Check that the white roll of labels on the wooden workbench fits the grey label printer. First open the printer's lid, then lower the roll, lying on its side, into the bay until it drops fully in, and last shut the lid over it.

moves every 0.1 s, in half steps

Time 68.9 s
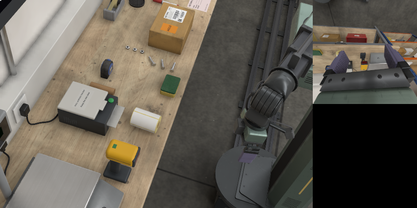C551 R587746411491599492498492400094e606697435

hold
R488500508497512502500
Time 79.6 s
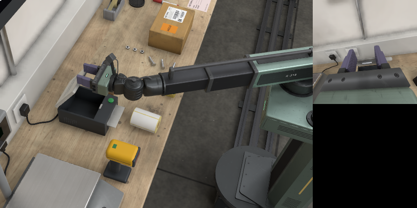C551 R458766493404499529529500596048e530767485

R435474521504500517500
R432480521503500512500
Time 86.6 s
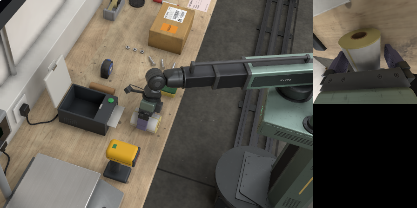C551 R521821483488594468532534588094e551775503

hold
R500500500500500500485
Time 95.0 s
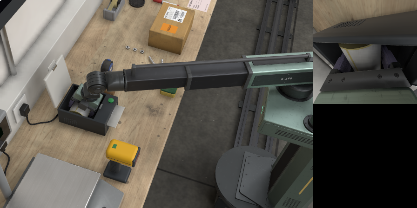C551 R458819493467594510590534472075e498774493

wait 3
R502500499
hold
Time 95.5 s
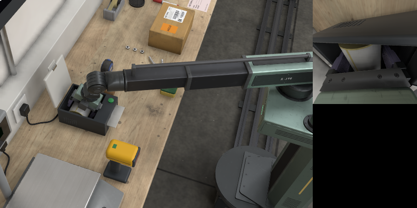C551 R458819493467594510590534472085e498774493

hold
R503498501
R503488501e502488499
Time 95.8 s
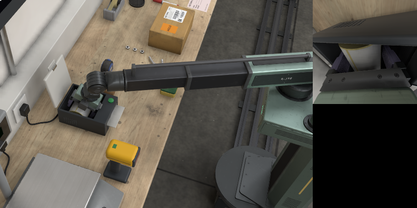C551 R458819493467594510590534472085e499773493

R502472499e502472499
R502456499e502462499
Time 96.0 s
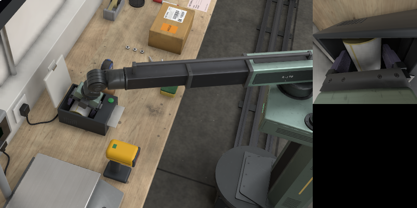C551 R458815493467594510590534472086e499771493

R500450500e502456499
R500450500e502456499
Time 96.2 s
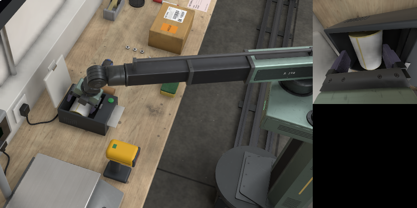C551 R458810493467594510590535472086e499766493

R500456500e497456499
R500472500e497470499
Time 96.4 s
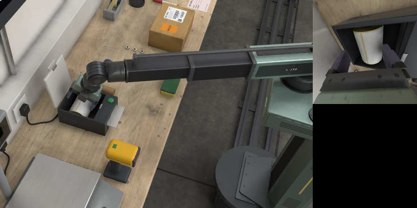C551 R458806493467594510590534472086e499761493

hold
hold
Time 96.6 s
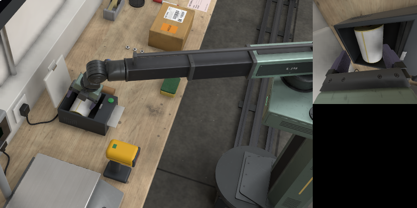C551 R458805493467594510590534472086e499759493

R500492500505500516500
R500476500511498531500
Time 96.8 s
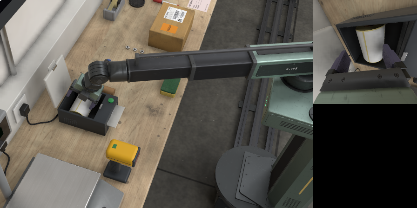C551 R458804493460591513587542473086e501760492

R500462500516496542500
R498450501523490549495
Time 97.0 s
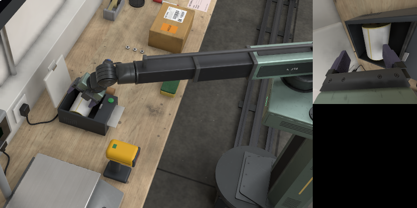C551 R458799493445582517579558479086e507760491

R497442502531480547500
R497440502541472540492
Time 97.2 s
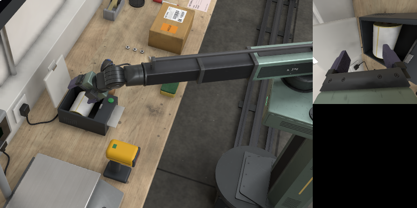C551 R457793494431569522569572494086e514760489

R494440502548470533500
R493440500553470530494
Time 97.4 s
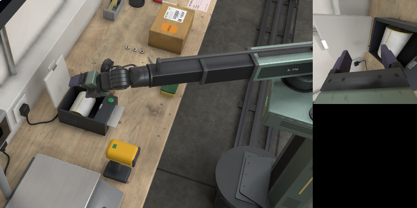C551 R457787494421556525560578516074e519760488

R491442501556470523500
R491448504560474518497
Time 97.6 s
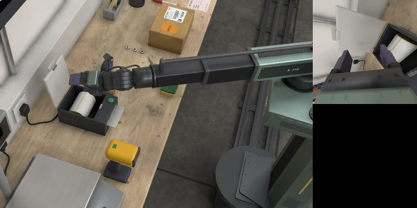C551 R456781494414544526551577538071e522760487

R489450505562476514500
R486450504564480513497
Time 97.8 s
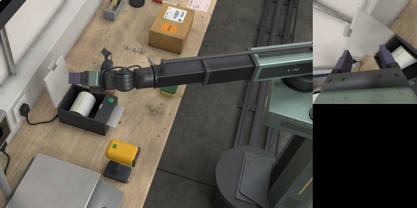C551 R455776494410533528543567560068e523760487

R484450505565482512500
R483452504564486510500
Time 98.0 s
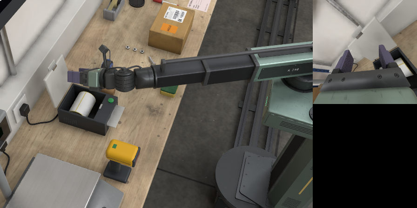C551 R453771495407523529536552577068e523760487

R483454507566488509500
R477454508568492508495
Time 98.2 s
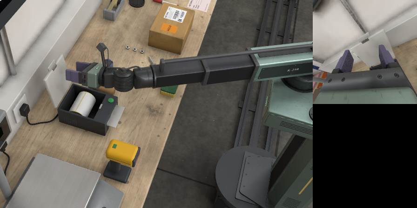C551 R451766495405513529532532589063e522760487

R461452514562496510500
R446452516555498511500
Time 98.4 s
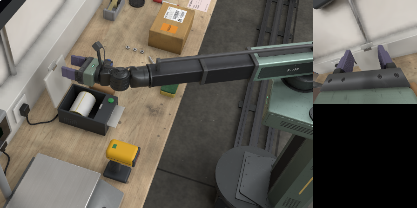C551 R446761497405503530530513595063e519760488

R437464520540500510500
R434476520522500507497
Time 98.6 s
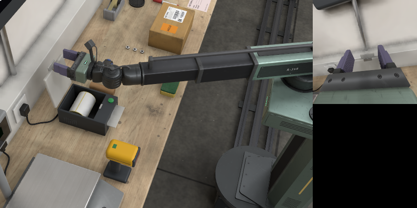C551 R439758499405496529529502596060e512760489

R448484515509500506500
R467490512503500505500
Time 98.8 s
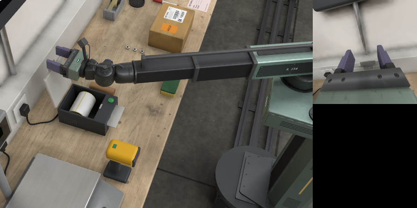C551 R434756501405493529529500596060e506760491

R483494507
R492498503
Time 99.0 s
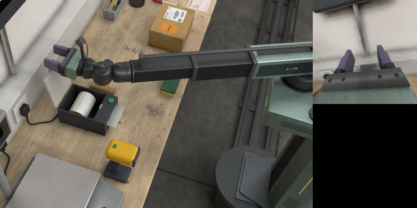C551 R432756501405492529529500596060e504760492

hold
R500500500
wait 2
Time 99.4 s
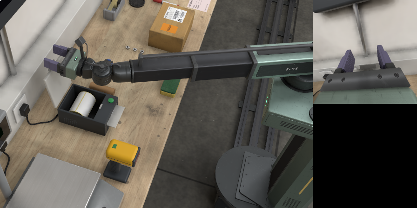C551 R432756501405493529529500596060e504760492

hold
R500510500e500510500
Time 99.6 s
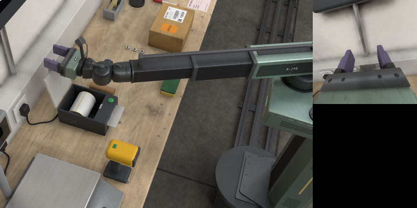C551 R432756501405493529529500596060e504760492

R500524500e500526500
R500536500e500536500
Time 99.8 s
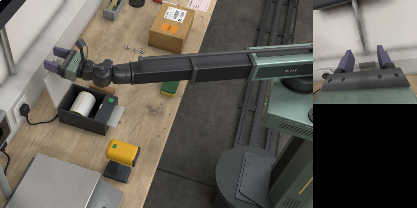C551 R432759501405493529529500596060e504762492

R500534500e500534500
R500520500e500520500
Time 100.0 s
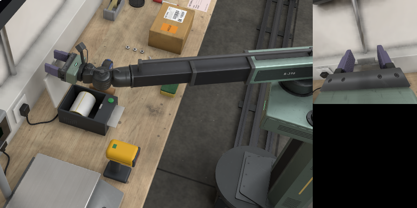C551 R432763501405492529529500596060e504766492

hold
hold
hold
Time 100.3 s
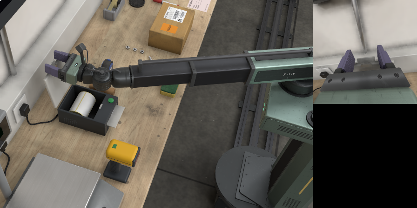C551 R432763501405493529529500596060e504767492

hold
R500500500500500500497
R500502500500500500472
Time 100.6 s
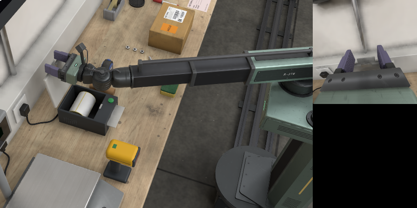C551 R432763501405493529529500596060e504767492

hold
hold
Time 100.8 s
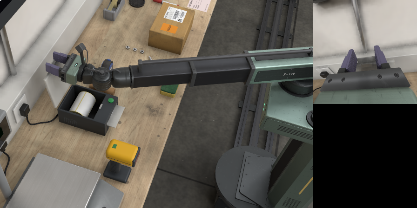C551 R432763501405493529529500596048e504767492

hold
hold
R506498498
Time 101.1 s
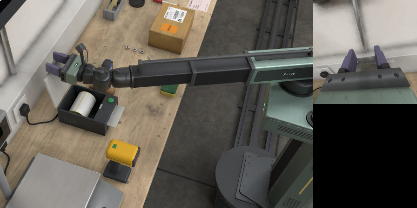C551 R432763501405493529529500596048e504767492

R514498496501500502500
R526496492501500502500
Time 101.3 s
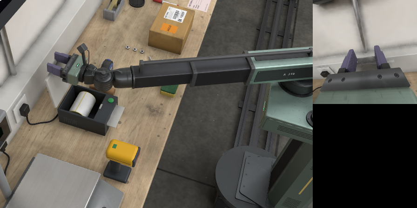C551 R434763501405492529529500596048e505767491

R534496490501500502500
R544498487501500502500
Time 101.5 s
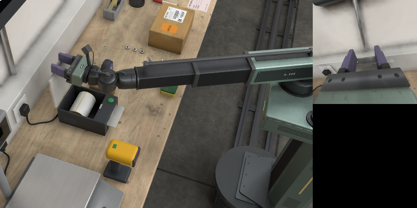C551 R438762499405491529529500596048e508767491

R552500485
R560506482498500497500
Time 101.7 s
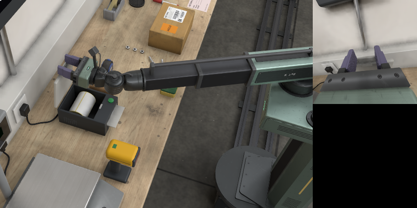C551 R445762497405491529529500596048e514767489

R564512481498500494500
R564520481496500491500
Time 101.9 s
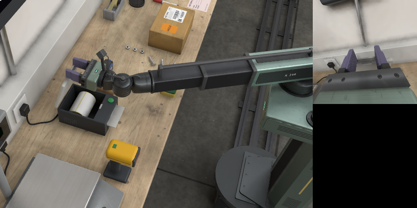C551 R452764495405494530530500596048e521767487

R562524481496500486500
R558532483493500483500
